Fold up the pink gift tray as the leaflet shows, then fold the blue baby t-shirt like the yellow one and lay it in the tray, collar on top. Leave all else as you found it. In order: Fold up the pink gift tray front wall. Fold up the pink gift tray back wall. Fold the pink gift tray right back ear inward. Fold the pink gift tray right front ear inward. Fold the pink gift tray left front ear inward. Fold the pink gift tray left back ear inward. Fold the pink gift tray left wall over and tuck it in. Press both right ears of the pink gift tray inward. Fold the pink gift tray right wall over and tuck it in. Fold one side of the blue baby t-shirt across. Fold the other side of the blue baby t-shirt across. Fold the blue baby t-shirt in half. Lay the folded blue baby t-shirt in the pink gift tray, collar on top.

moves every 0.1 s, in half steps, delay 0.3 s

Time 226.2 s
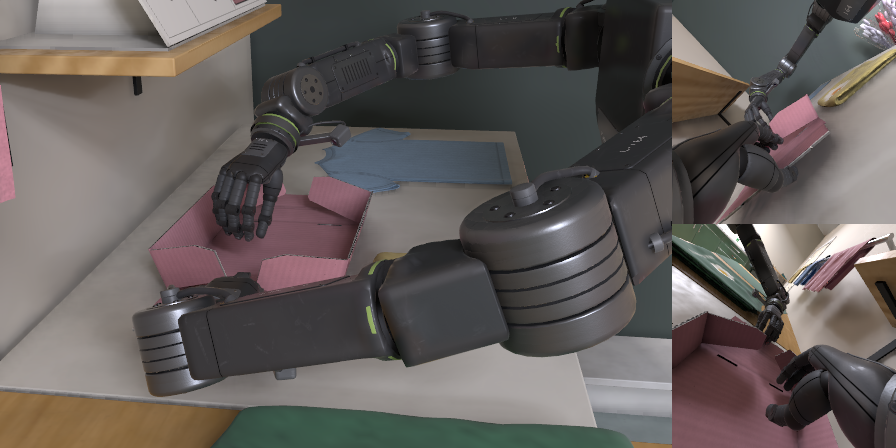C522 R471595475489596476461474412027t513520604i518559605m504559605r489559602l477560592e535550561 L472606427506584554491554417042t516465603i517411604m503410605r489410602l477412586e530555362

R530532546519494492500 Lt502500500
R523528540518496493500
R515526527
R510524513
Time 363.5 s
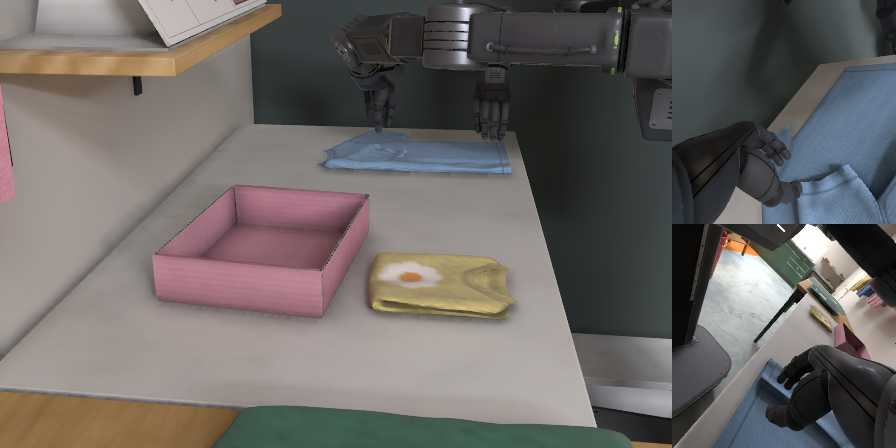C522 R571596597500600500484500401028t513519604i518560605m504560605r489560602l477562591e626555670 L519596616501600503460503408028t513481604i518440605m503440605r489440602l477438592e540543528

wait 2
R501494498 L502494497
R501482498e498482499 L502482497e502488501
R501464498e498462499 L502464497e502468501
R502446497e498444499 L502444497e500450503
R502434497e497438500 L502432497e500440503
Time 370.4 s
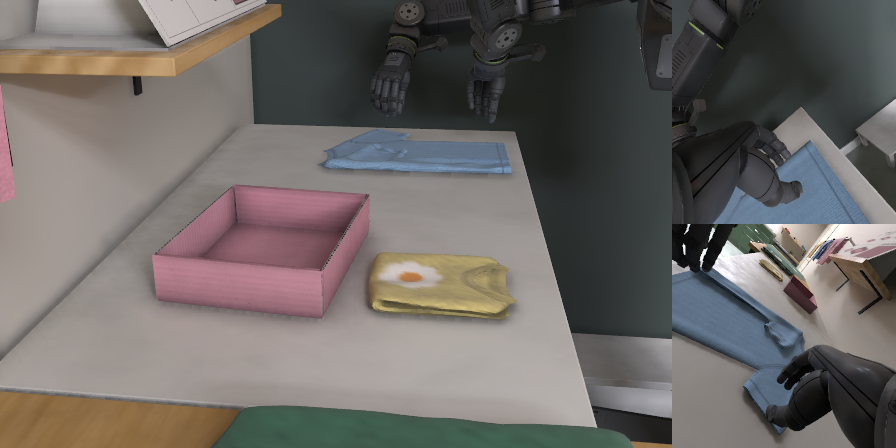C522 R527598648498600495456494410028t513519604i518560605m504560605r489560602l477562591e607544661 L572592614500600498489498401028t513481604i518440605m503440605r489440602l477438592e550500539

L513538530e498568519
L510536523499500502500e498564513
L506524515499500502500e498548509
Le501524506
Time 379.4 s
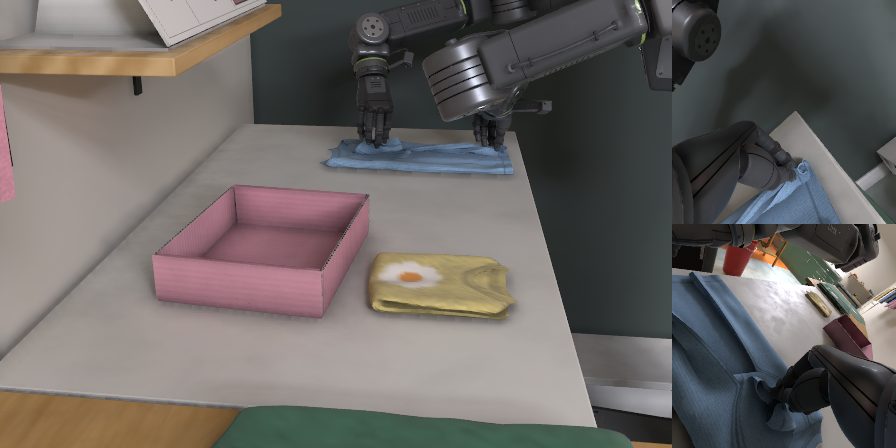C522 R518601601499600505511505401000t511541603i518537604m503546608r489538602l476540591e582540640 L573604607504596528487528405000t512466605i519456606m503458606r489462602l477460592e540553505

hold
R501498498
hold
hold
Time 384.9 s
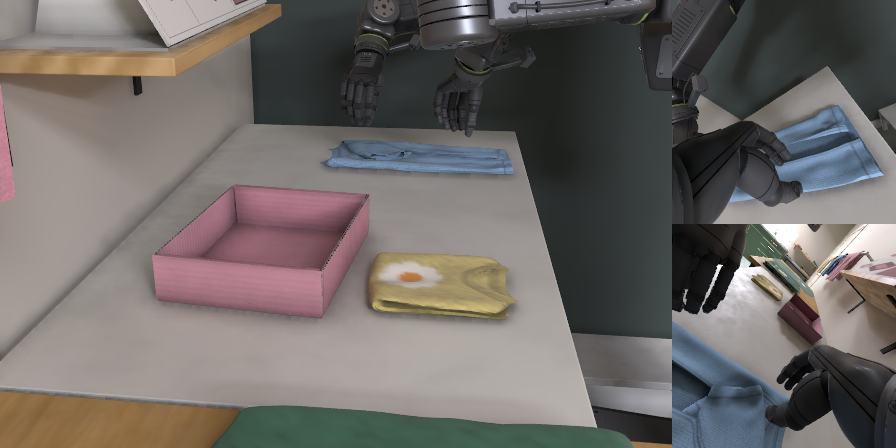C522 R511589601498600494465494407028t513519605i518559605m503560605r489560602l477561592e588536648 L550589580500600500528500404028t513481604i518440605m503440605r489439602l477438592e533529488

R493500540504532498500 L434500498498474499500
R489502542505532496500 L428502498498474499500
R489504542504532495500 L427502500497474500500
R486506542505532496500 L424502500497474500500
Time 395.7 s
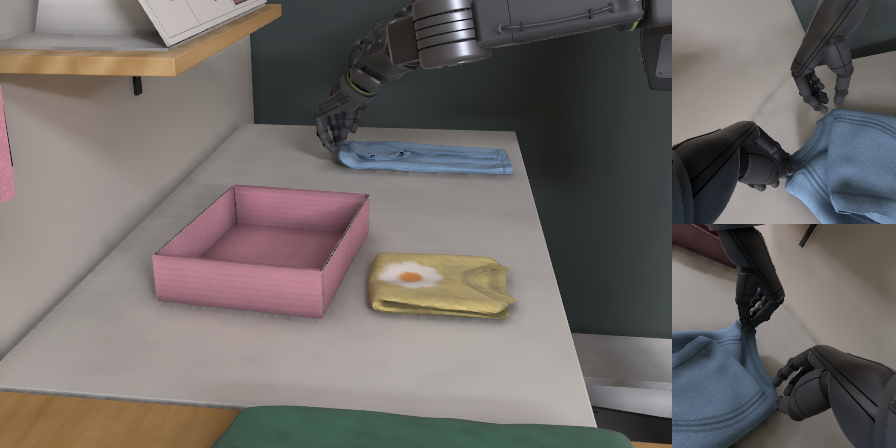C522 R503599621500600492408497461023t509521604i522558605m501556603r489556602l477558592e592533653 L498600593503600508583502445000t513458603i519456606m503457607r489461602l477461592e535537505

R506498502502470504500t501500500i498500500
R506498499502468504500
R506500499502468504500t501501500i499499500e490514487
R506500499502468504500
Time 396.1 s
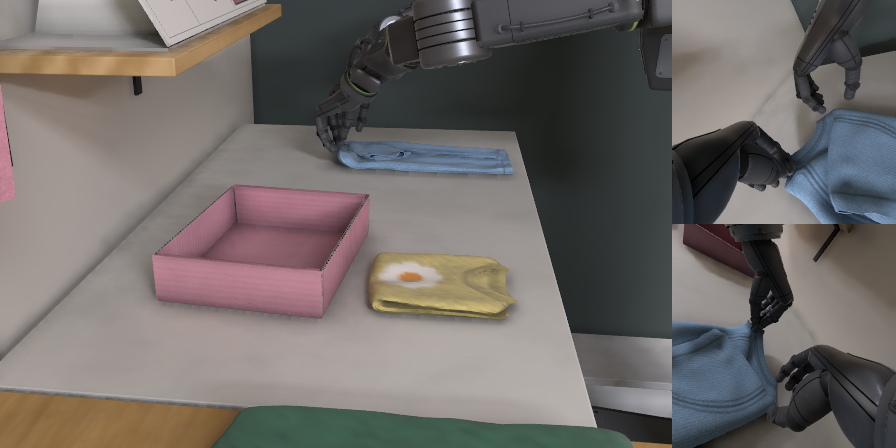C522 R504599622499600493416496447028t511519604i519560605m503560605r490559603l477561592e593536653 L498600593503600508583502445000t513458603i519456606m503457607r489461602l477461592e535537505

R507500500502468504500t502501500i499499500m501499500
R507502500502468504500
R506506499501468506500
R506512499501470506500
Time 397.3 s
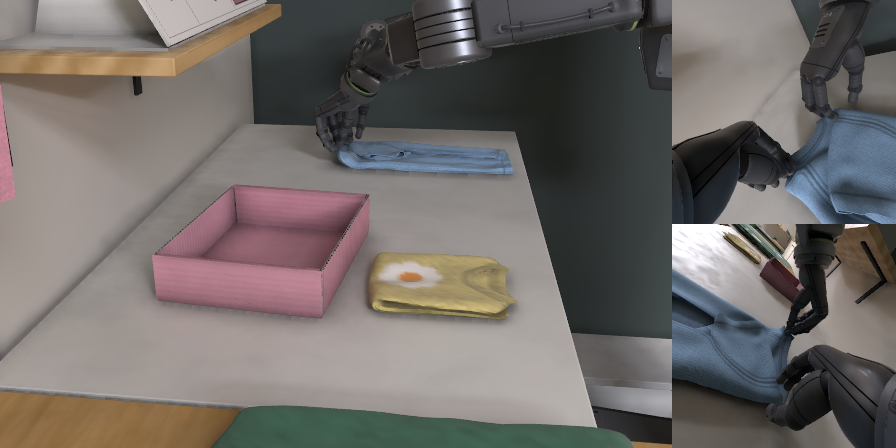C522 R505604622496600494447493415026t513520604i518559605m504559605r490559603l477561592e589544646 L498600593503600508583502445000t513458603i519456606m503457607r489461602l477461592e535537505

hold
hold
R502502497i500499500r500498500l500499500
R501502496t500504500i500495500m500496500r500494500l500495500
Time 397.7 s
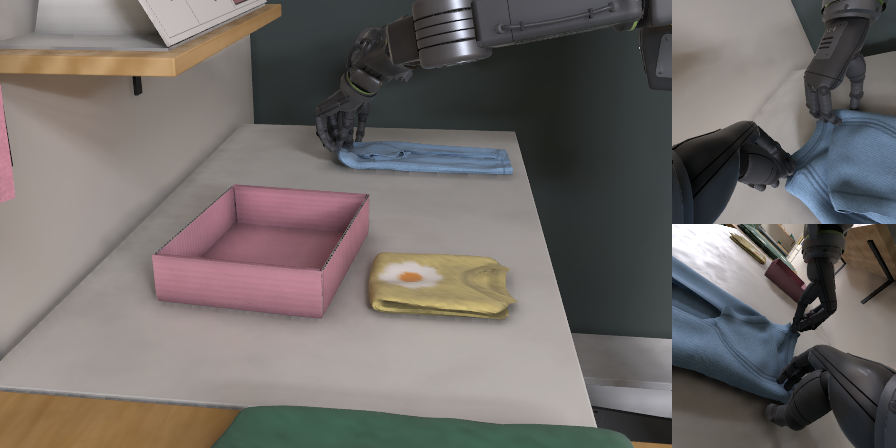C522 R505607622496600494449492414026t513520604i518558605m504559605r490559603l477561592e588545644 L498600593503600508583502445000t513458603i519456606m503457607r489461602l477461592e535537505

R499502492
R497502490i500495500m500496500r500494500l500495500
R497502490t500504500i500494500m500496500r500494500l500494500
R499502492t500503500i500495500m500496500r500494500l500494500
R499502492t500504500i500495500m500496500r500494500l500494500
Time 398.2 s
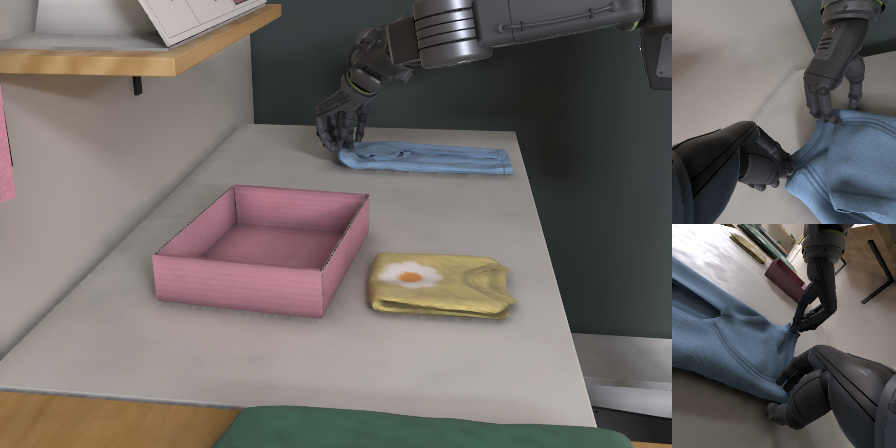C522 R505607622496600494449492414020t513523604i518555605m504555605r490554603l476556592e587545644 L498600593503600508583502445000t513458603i519456606m503457607r489461602l477461592e535537505

R500502493t500504500i500495500m500495500r500494499l501494500
Rt500504500i500495500m500496500r500494499l501494500
R501502496t500504500i500495500m500495500r500494500l500494500
Rt500505500i500494499m500495500r500495500l500494500
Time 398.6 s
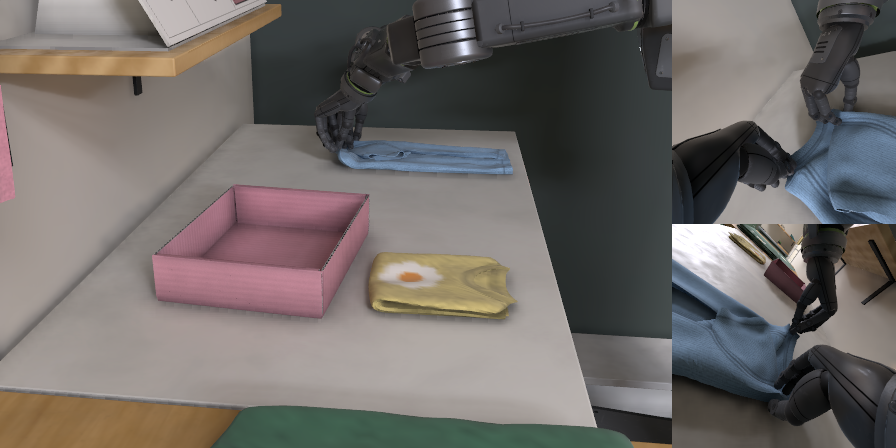C522 R504607620496600493449492414011t513526604i518549605m504551605r490547603l476549592e587546643 L498600593503600508583502445000t513458603i519456606m503457607r489461602l477461592e535537505

Rt500505500i500494499m500495500r500496500l500495499
Rt500506500i500494499m500495500
Rt500507499i500499499m500494499
Rt500503499m500493499
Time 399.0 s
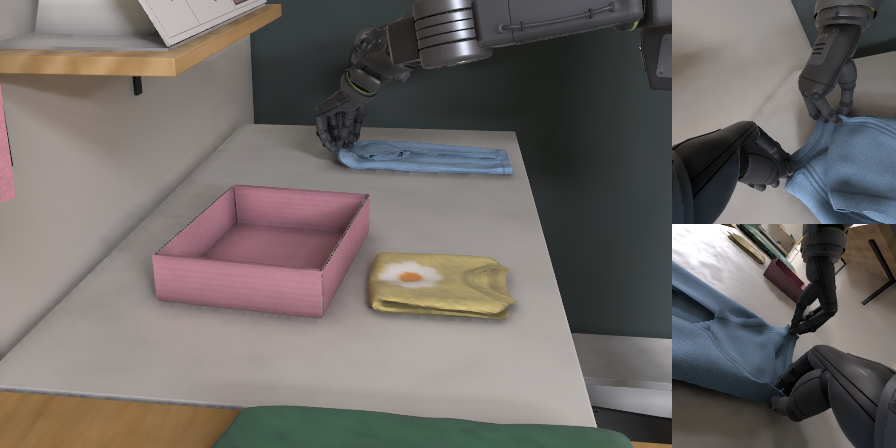C522 R503607620496600493449492414003t513529605i518545606m504545605r490540602l476542592e586545643 L498600593503600508583502445000t513458603i519456606m503457607r489461602l477461592e535537505

Rt501513496i499493498m500496498
Rt503528488i498485493m501493495
Rt505541478i497479489m501490493
Rt506543474i497477487m501488492
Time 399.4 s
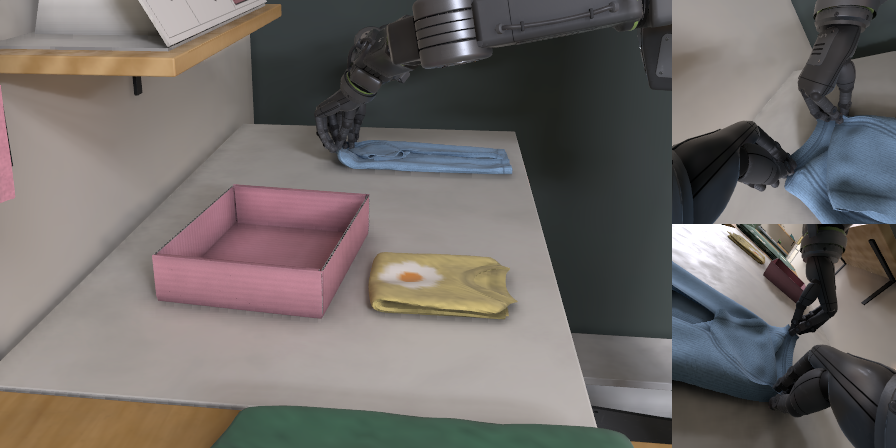C522 R503607620496600494449492414001t513529606i518542606m503543606r490538602l477540591e586545643 L498600593503600508583502445000t513458603i519456606m503457607r489461602l477461592e535537505

Rm500487493
hold
Rt506541475i497476487
hold
hold
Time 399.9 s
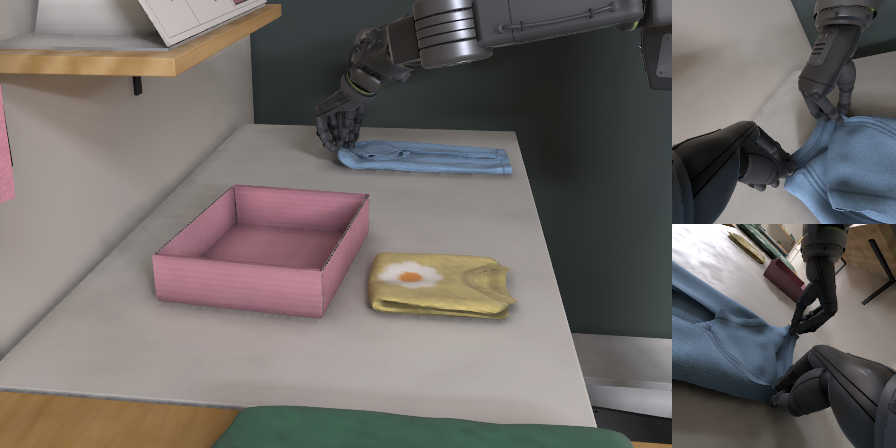C522 R503607620496600494449492414000t513531605i518543606m505544606r489538602l477540591e586545643 L498600593503600508583502445000t513459603i519456606m503457607r489461602l477461592e535537505

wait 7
R504496498502500501500 L504494498500500503500
R507488498502500504500 L504490498501500506500
R508480499 L507486498501500508500e498492496
R510472497501500506500 L508484496500500510500e497486498
R510468497501500508500 L511480496502500511500e496486495
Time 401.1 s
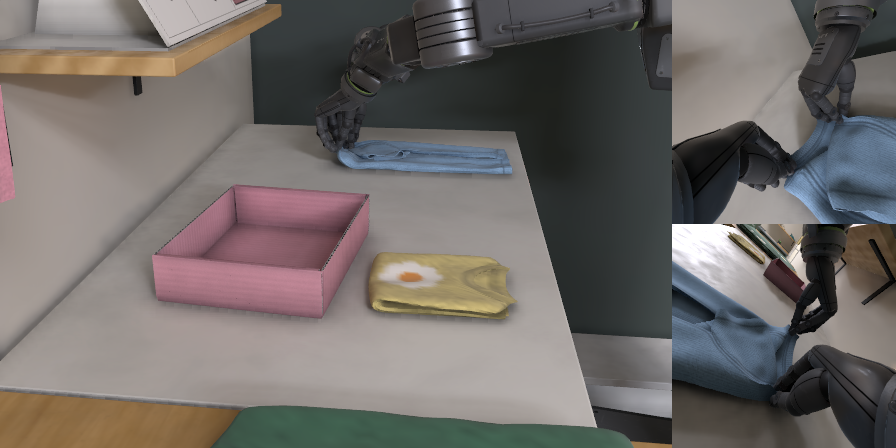C522 R504606620495600494449493414000t513531605i518544606m505544606r489538602l477540591e587545644 L498599593502600508583503445000t513459603i519456606m503457607r489461602l477461592e534537505

R512468497501500508500e516482525 L512478497502500511500e498490493
R512468497503500510500 L515476497502500511500
R515468497502500511500 L518474496502500511500
R518468496502500514500 L519472495503500512500
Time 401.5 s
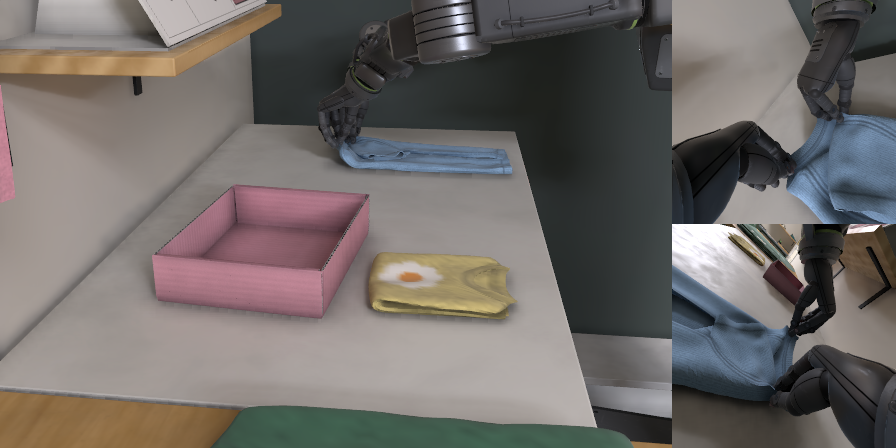C522 R504602620492600495449491414000t513531605i518544606m505544606r489538602l477540591e590543648 L499597593497600509583508445000t513459603i519456606m503457607r489461602l477461592e534535503

R519468495502500514500 L521472496503500512500
R522470494502500514500 L522476494502500514500
R522474494501500516500 L524478495502500514500
R523476493501500516500 L525480494500500513500
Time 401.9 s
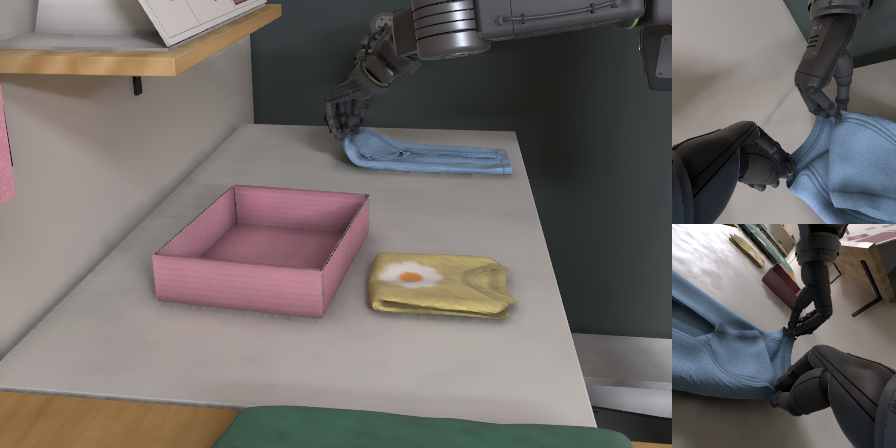C522 R507597620485599496450489414000t513531605i518544606m505544606r489538602l477540591e595540654 L501593592490599510582514445000t513459603i519456606m503457607r489461602l477461592e534533501

R523478493502500517500 L525482494500500513500
R525480494503498515500 L525484494502500511500
R525482494502498514500 L525484494503500512500
R525484494502500514500 L526484492503500512500
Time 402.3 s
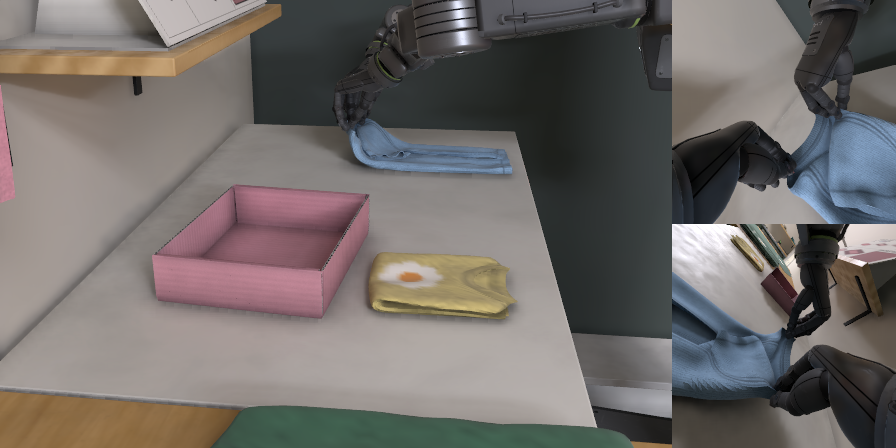C522 R510593619475597498451485414000t513531605i518544606m505544606r489538602l477540591e601539658 L505589592481598511581522445000t513459603i519456606m503457607r489461602l477461592e533533500

R523486493502500514500 L526486492503500512500
R522488494502500514500 L525488494502500511500
R522490494502500511500 L525490494502500511500e500500500
R520492493500500510500 L522492494501500508500e500498503
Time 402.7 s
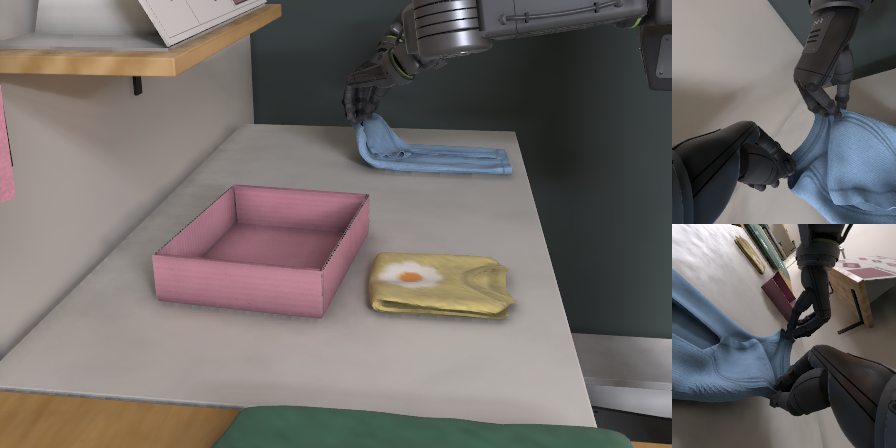C522 R514590618467594499453482414000t513532605i518544606m505544606r489538602l477540591e606538662 L509586591474596512579528446000t513459603i519456606m503457607r489461602l477461592e533533498

R519494492501500508500 L521492496501500508500e500500503
R515496494 L515496497e500502503
R508498496500498503500 Le500502503
hold
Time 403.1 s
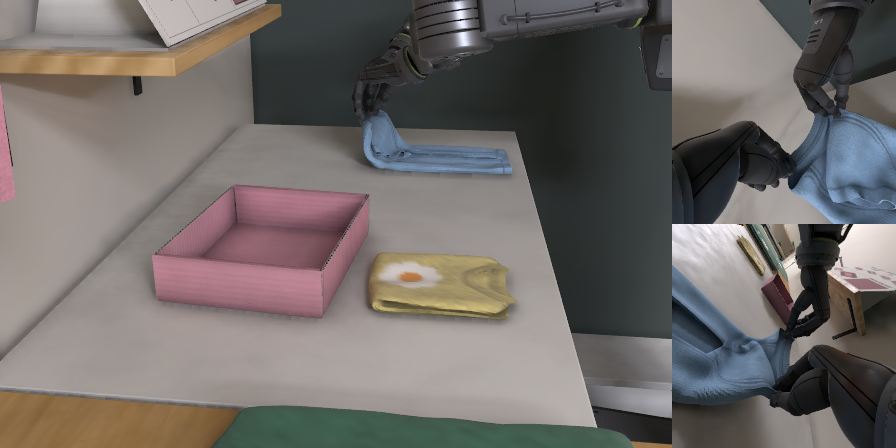C522 R517589618461592500454480414000t513532605i518544606m505544606r489538602l477540591e611537664 L512585590469594513577533446000t513459603i519456606m503457607r489461602l477461592e533533498

R501498498
hold
hold
B496499500
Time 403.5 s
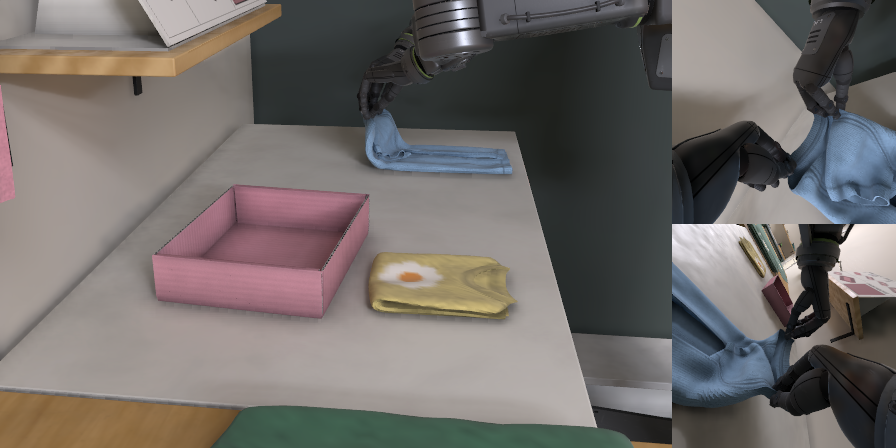C522 R517589617460592499455479413000t513532605i518544606m505544606r490538602l477540591e611537665 L513585590468594513577534446000t513459603i519456606m503457607r489461602l477461592e533533498

B485498500
B469496501
B456495501
B448494501
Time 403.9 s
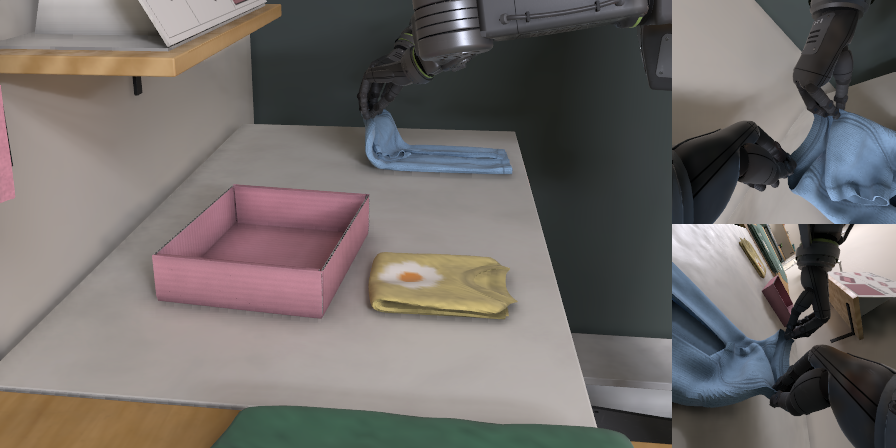C522 R518589617460592499455480413000t513532605i518544606m505544606r490538602l477540591e614537664 L514585590468594513577534446000t513459603i519456606m503457607r489461602l477461592e536533498

L505496496 B447493501
B452493501
L493504500500500500500 B462495501
R494504501500502500500 B476497501
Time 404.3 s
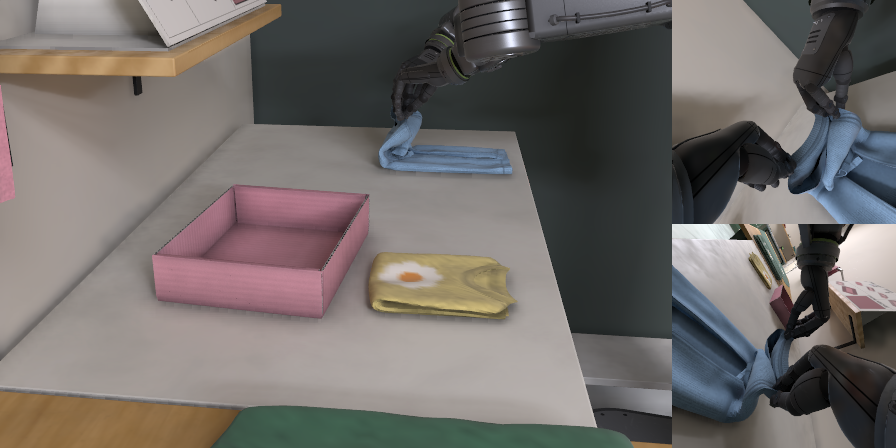C522 R541588612459591499455479413000t513532605i518544606m505544606r489538602l477540591e635537660 L537584585467594513577534446000t513459603i519456606m503457607r489461602l477461592e557533493

L494502498
hold
R496502499
hold
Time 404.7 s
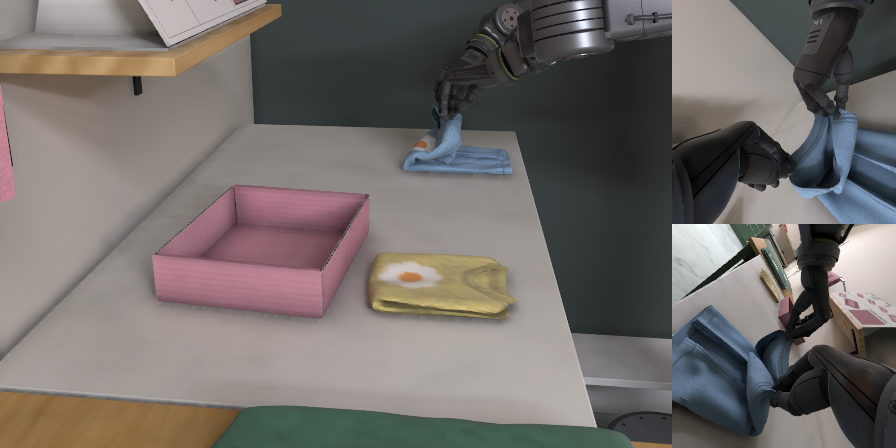C522 R552588610459591499455479413000t513532605i518544606m505544606r489538602l477540591e645537658 L548584583467594513577535446000t513459603i519456606m503457607r489462602l477461592e568533491

hold
hold
hold
hold
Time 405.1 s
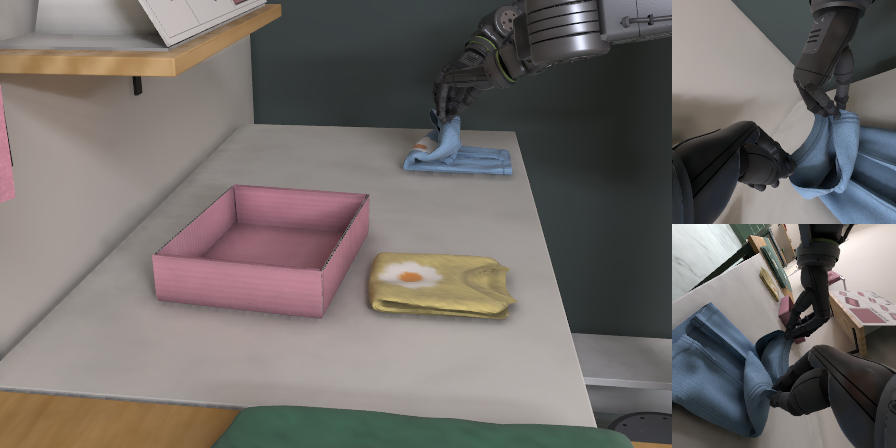C522 R551589610459591499455479413000t513532605i518544606m505544606r489538602l477540591e645537658 L547585583467594513577534446000t513459603i519456606m503457607r489461602l477461592e568533491

hold
hold
hold
hold
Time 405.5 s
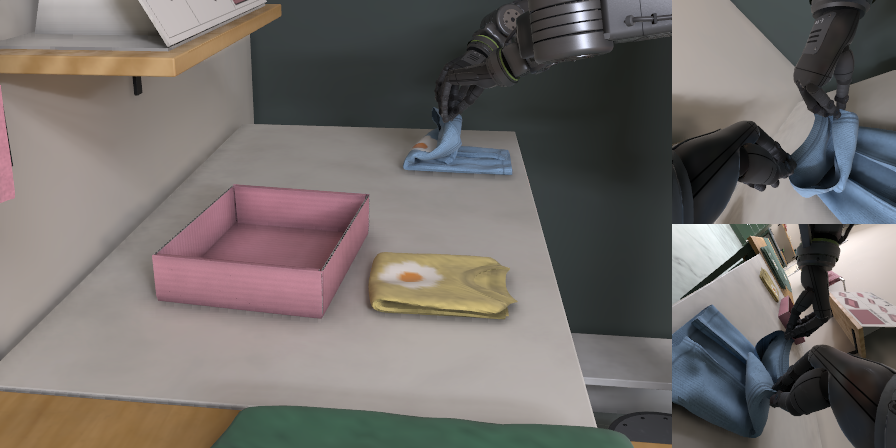C522 R551589610460591499455479413000t513532605i518544606m505544606r489538602l477540591e645537658 L547585583467594513577534446000t513459603i519456606m503457607r489461602l477461592e568533491

hold
hold
hold
hold
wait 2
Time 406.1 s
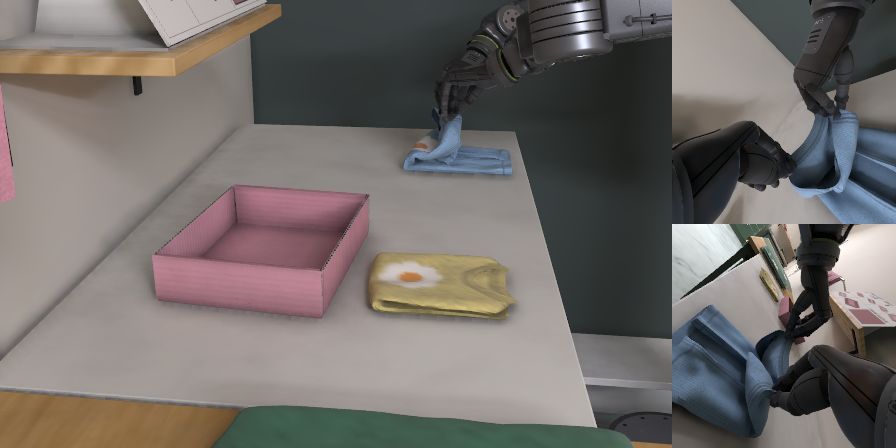C522 R551588610459591499455479413000t513532605i518544606m505544606r489538602l477540591e645537658 L547584583467594513577534446000t513459603i519456606m503457607r489461602l477461592e568533491

R504500498501500506500 L505500496501500506500
R508500496502500511500 L511502496502500511500
R511502496502500517500 L516504495502500517500
R514502495504500521500 L521504496504500521500
R515504497505500524500 L521506496503500522500
R516506495503500525500 L524508495505500524500
R516506495503500525500 L525508497505502526500e508536506
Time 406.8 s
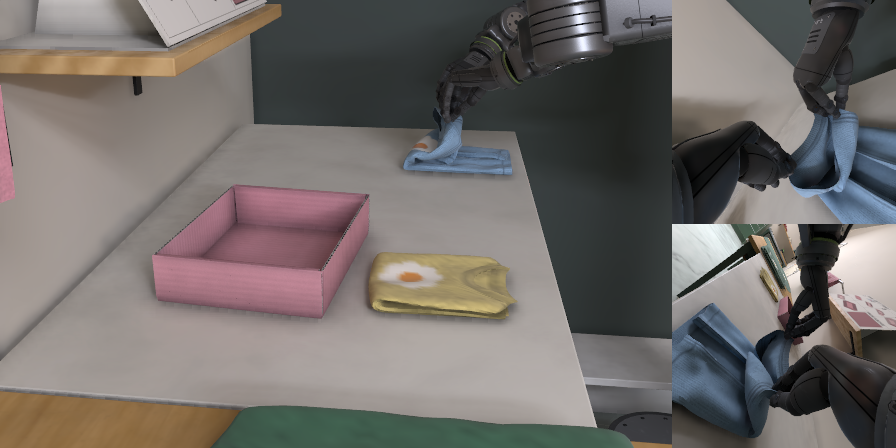C522 R552589610454589500456477413000t513532605i518544606m505544607r489538602l477540591e648538659 L548585582461591514575540447000t513459603i519456606m503457607r489462602l477461592e568535491

R516508495505500526500 L527510498505502526500e529602485
R516508495504500528500 L526512495504500528500t502484492i498515494m501509495e553652470
R518510493504500528500 L521514489503498530500t503480489i497517492m501510494e561648469
R519510492504500528500 L518514486504498531500t503476486i498519491m501511494e558616476
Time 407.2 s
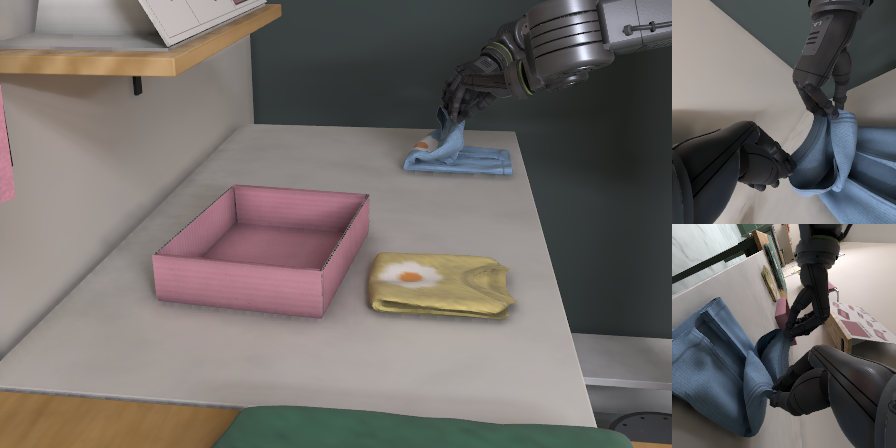C522 R554590610442581502459473413000t513532605i518544606m505545607r489538602l477540591e653539660 L552586582449585516568551447000t513459603i519456606m503457607r489462602l477461592e570542492

R517510491505500529500 L521516489506498532500t505471483i499521490m500511494e549584485
R518512493504500531500 L523518493506500532500t506468480i497520489m500512493e544566491
R518514493504500531500 L522518494504500531500t507470479i497520489m503510494e542556494
R516514495505500529500 L522518494504500531500i497521488e542554494
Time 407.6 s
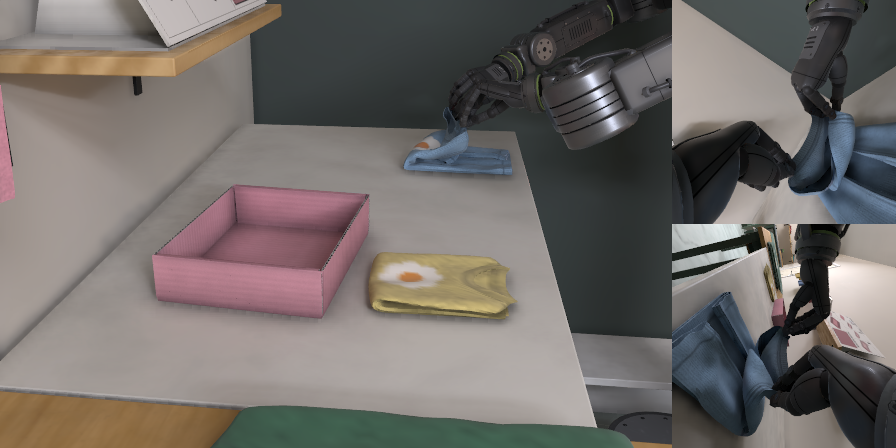C522 R556591609428569504465469412000t513532605i518544606m505545607r489538602l477540591e658544661 L555588581435574518558563449000t511457602i518460605m502460605r489462602l477461592e579563487

R516514495505500529500 L522518494505500529500e543552493
R516514495504500528500 L522520494504500528500t502509503i500498500m501498500r500496500l500497500e545550494
R516516495505500526500 L519520495505500526500l500496500e545546494
R514516495503500525500 L516520495503500525500t502502501i499502499m501500499r500497500e540538497
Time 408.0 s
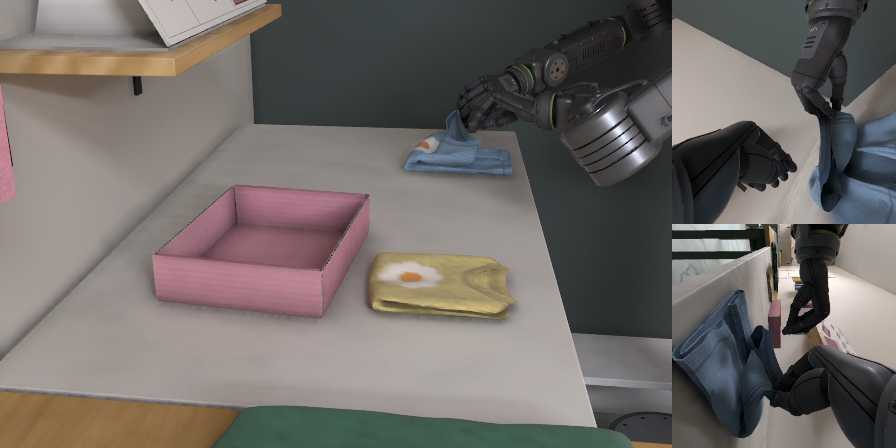C522 R559593609417556506470466411000t513532605i518544606m505545607r489538602l477540591e665554658 L559591581423561520546574450000t511453601i518461604m502461605r489462602l477461592e586573486

R512516497505500524500 L516518495505500524500t504486493i498512495m501505497e534532498
R511514496504500521500 L516518495504500521500t502490495i499510497m501504498e530526500
R511512496504500518500 L515516497504500518500t501501499i500504499m500501499e526522499
Lt500509502i500499500m500499500e517514501
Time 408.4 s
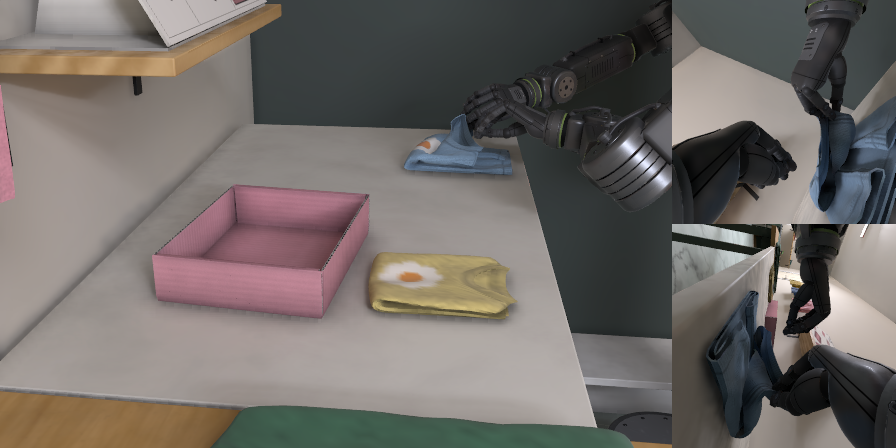C522 R560595608411544507475463410000t513532605i518544606m505545607r489538602l477540591e668559656 L561593580416550520536580452000t512454601i518459605m503460605r489458602l477457592e593579485

L505504496500500507500t499509503m500498501
R502500497500500503500 L502500497500500503500t499506502i500499500m500499501
Lt499504501i501500500
Lt498505501
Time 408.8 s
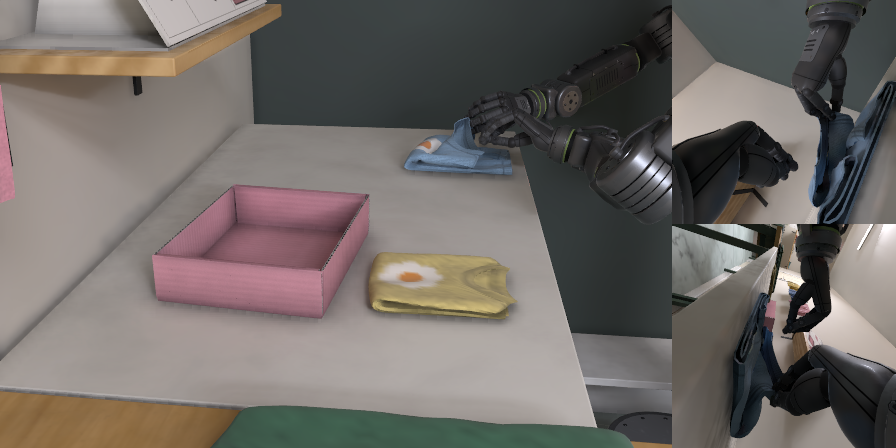C522 R562597608407536507479463410000t513532605i518544606m505545607r490538602l477540591e670561655 L563595580412542521528584453000t512456601i519459605m503460604r489458602l477457592e596582485

Lt498505501
Li501499500
Lt498504500
Lt497504500
L501500498t497504501i501497501m499497501r500499500l500499500
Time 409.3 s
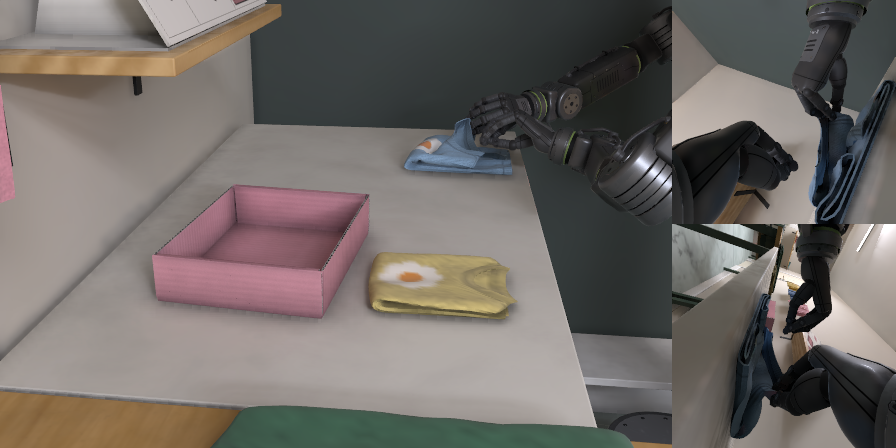C522 R562597608407535507479463410000t513532605i518544606m505545607r490538602l477540591e670561655 L563596580411541521528584453000t512458600i520461605m503461604r489458602l477457592e596582485

L503500502499500494500t497511502i502492502m499492501r500494500l499495500e507506500
L506498505497500490500t496519502i503485503m499487501r500487501l499488500e512510501
L507498508498500486500t496524502i502481503m500483502r500485501l500486500e516512502
L507498508498500486500i501484502m500487501r500489500l500491500e518514503
L507500508499500484500t500509501i499492500m501492500l501494500e518514503
R501498498 L505502506498500483500t501503501i499494499e518514503
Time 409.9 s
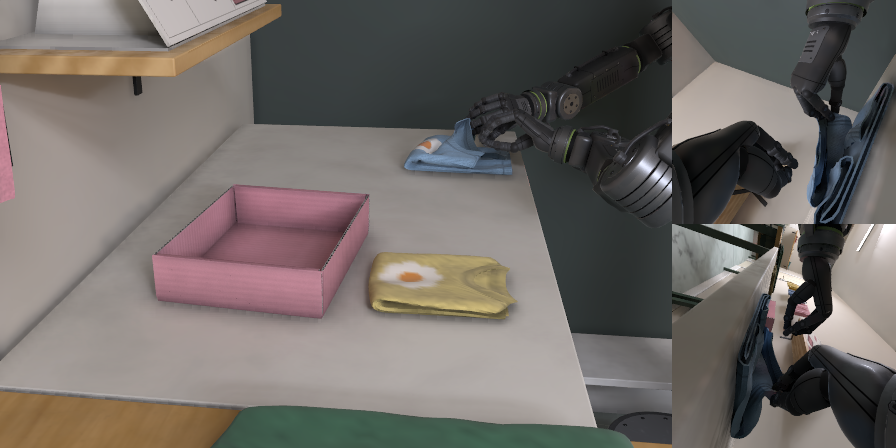C522 R562597608407535507479463410000t513532605i518544606m505545607r490538602l477540591e670561655 L564596581414546521532582452015t508475602i522448608m502447606r489445603l476445592e598584486

L504504508497500480500t502500502e519512505
L502504507497500480500t502499501i499496498e519512505
L501508506497500480500t502499501i498499498
L499514504497500480500e519512505
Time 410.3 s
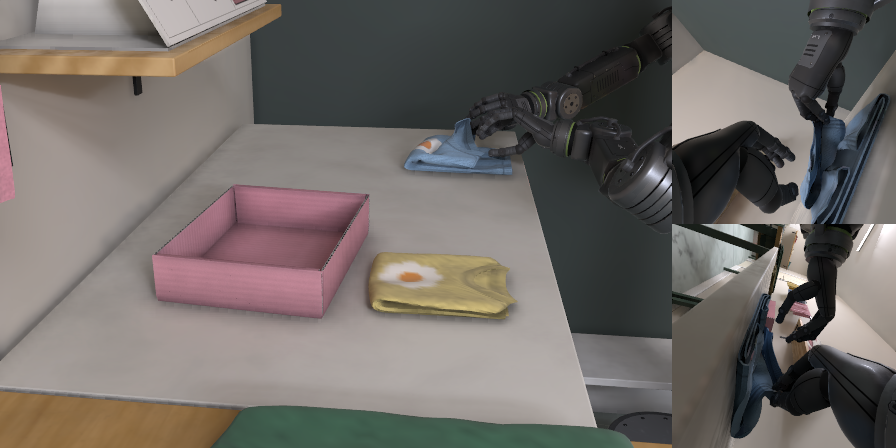C522 R562597608407535507479463410000t513532605i518544606m505545607r489538602l477540591e670561655 L564597582418554520539578451026t509481603i521443608m503442605r489442602l477441592e601586486

L496516505497500480500t501499501e519512505
L495516504499500482500i499500500e518512506
L490514503498500486500t501499500
L489512502500500490500t502499501
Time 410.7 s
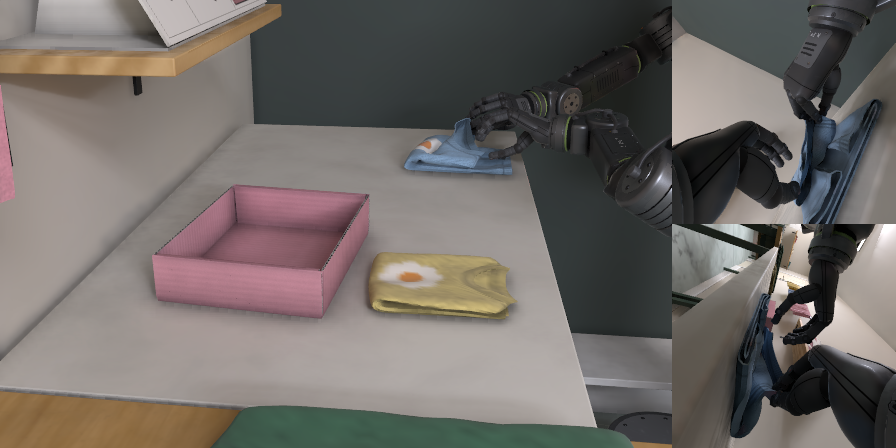C522 R562597608407535507479463410000t513532605i518544606m505545607r489538602l477540591e670561655 L564599584426564519549571450025t511480604i519442606m503442605r489442602l477441592e604588487

L484510501498500493500
L483506502499500494500
L482502501
L482500501
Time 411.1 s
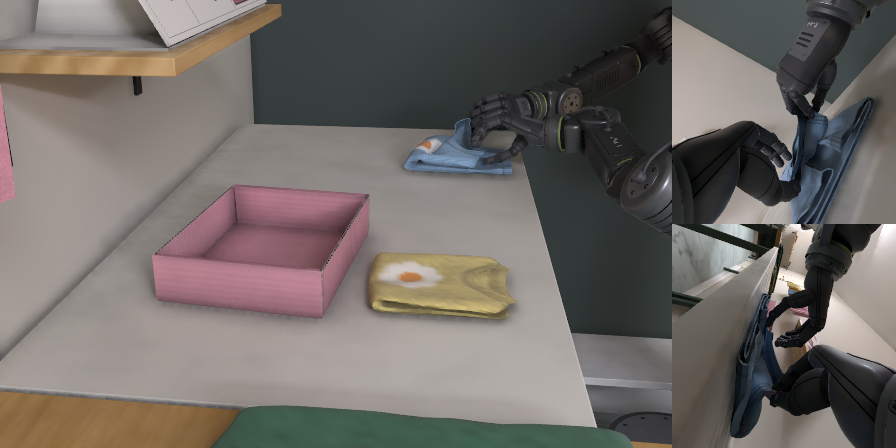C522 R562597608407535507479463410000t513532605i518544606m505545607r489538602l477540591e670561655 L562602584430569518553568450024t512479605i518442606m503442605r489442602l477441592e605589488

L483498499
L484498501
L484498501
L486498502
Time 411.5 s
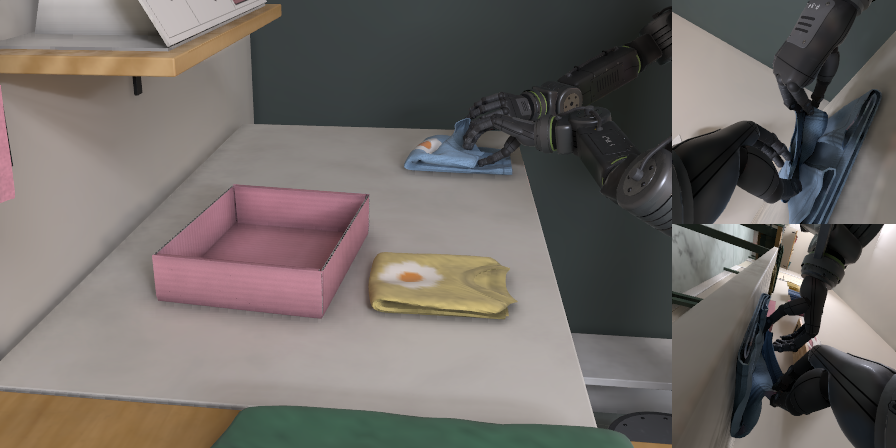C522 R562597608407535507479463410000t513532605i518544606m505545607r489538602l477540591e670561655 L559602585431570518554567449024t513479605i518442606m503442605r489442602l477441592e604588489

L487498500
L488498499
hold
hold
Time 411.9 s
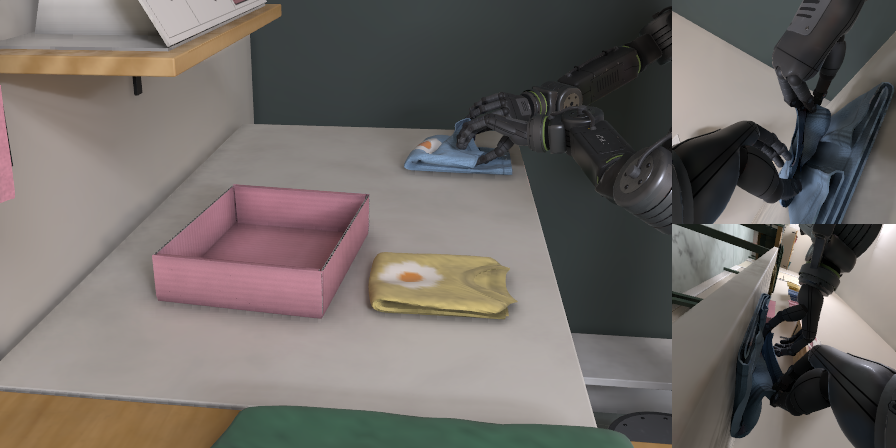C522 R562597608407535507479463410000t513532605i518544606m505545607r489538602l477540591e670561655 L556602586431570518554567449024t513479605i518442606m503442605r489442602l477441592e603587489

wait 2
Lt500494500i500506500m500505500r500505500l500505500
Li500507500r500506500
Lt500493500i500507500m500505500r500506500l500505499
Lt500493499i500508499m500506499r500506500l500506499
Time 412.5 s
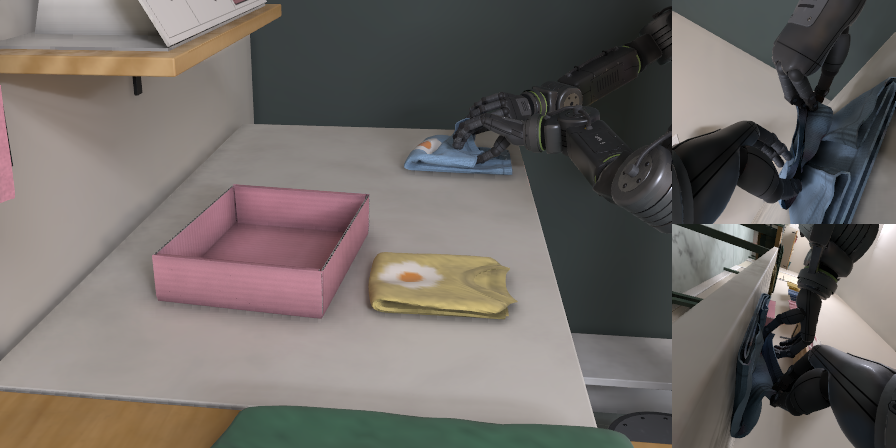C522 R562597608407535507479463410000t513532605i518544606m505545607r489538602l477540591e670561655 L555602585431570518554567449022t513478605i518443606m503443605r489442602l477442592e603587489

Lt500494500i500507500m500505500r500506500l500506500
Lt500494500i500507500m500505500r500506500
Li500506499m500505500r500506500l500505500
Lt500494500i500508498m500505500r500506500l500505500
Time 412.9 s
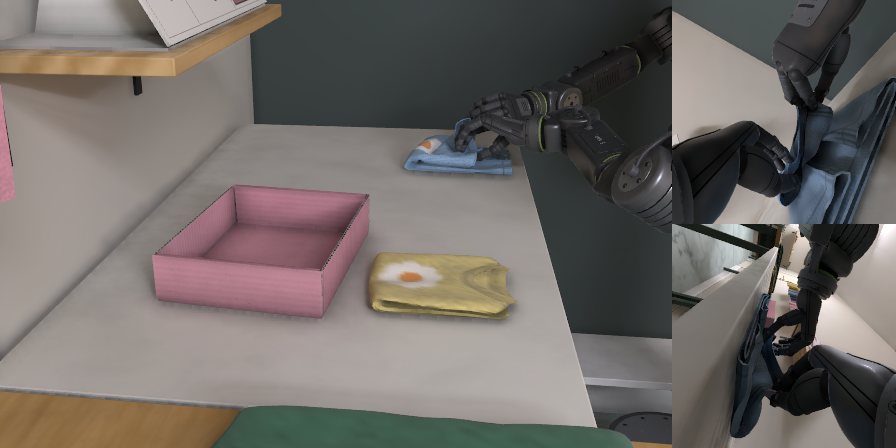C522 R562597608407535507479463410000t513532605i518544606m505545607r489538602l477540591e670561655 L555602585431570518554567449007t513470605i518451606m503449605r489449603l477448591e603587489

Lt500493499m500505500r500506499l500505500
Lt500491499m500505500r500506499l500505500
Lt500494499i499503499m500506500l500505500
L501500498t500491497i498507497m500503499
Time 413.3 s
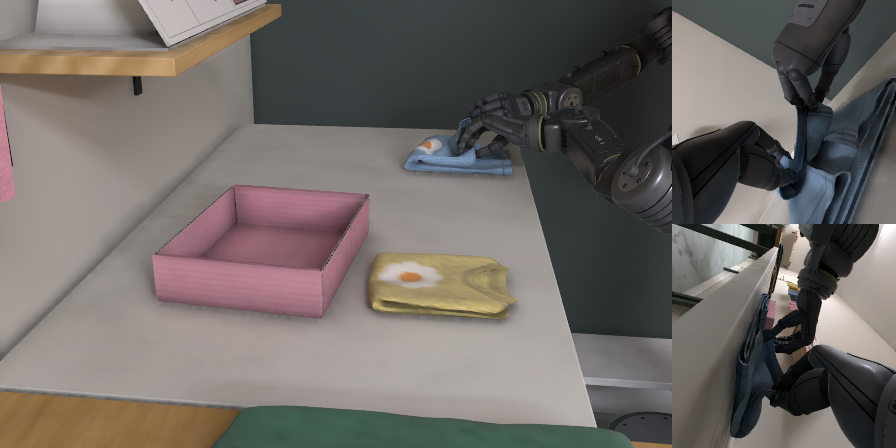C522 R562597608407535507479463410000t513532605i518544606m505545607r489538602l477540591e670561655 L555602585431570518554567449000t513467606i519456606m503456606r489458603l477455592e603587489

Lt503474490i497515493m501507496
Lt505460480i496522489m502510494
Lt507454473i496524486m502512493
L502498497
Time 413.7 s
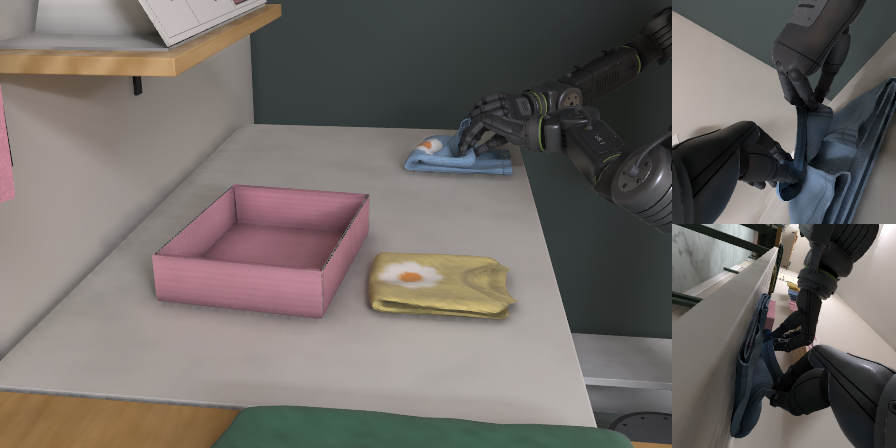C522 R562597608407535507479463410000t513532605i518544606m505545607r489538602l477540591e670561655 L555602586431570518554567449000t512467606i518458605m503458606r489462602l477460592e603587489

L504498498
hold
L504498498
hold
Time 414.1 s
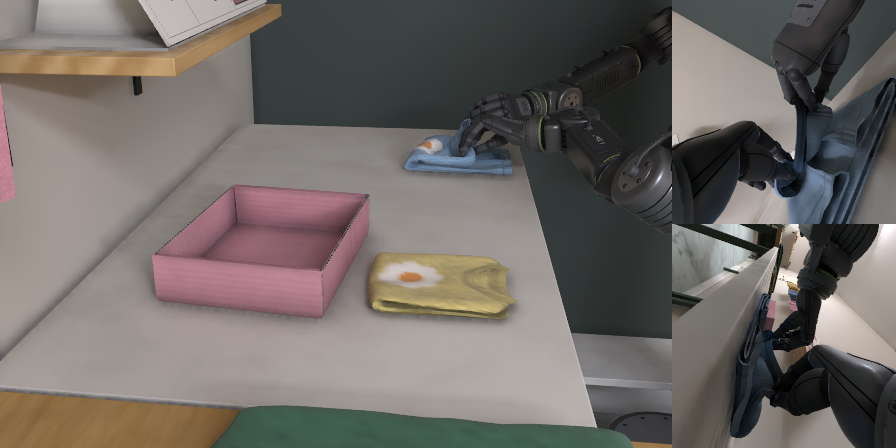C522 R562597608407535507479463410000t513532605i518544606m505545607r489538602l477540591e670561655 L556602586431570518554567449000t511463605i519456606m502459606r489462602l477460592e603587489

Li495526486
Lt508459474
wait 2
L505496496
L508492496
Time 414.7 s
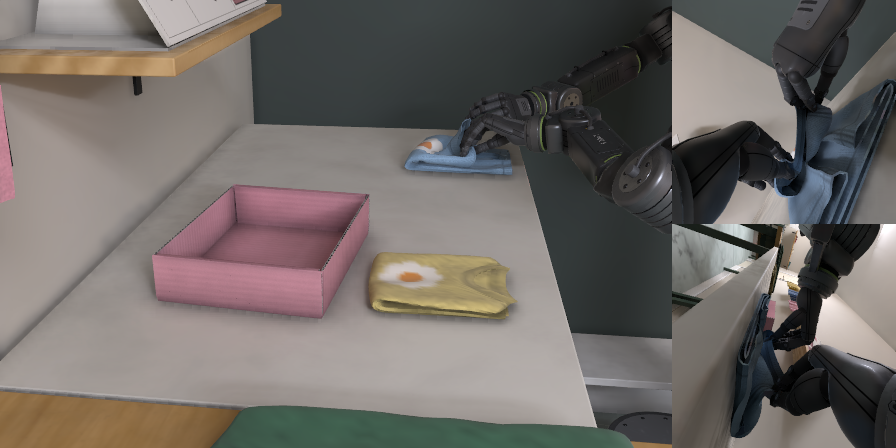C522 R562597608407535507479463410000t513532605i518544606m505545607r489538602l477540591e670561655 L556602586431570518554567449000t511463605i519456606m502459606r489462602l477460592e603587489

R502498497 L514490495
L514488495
L516490495
L519490495
R504498498 L520492493
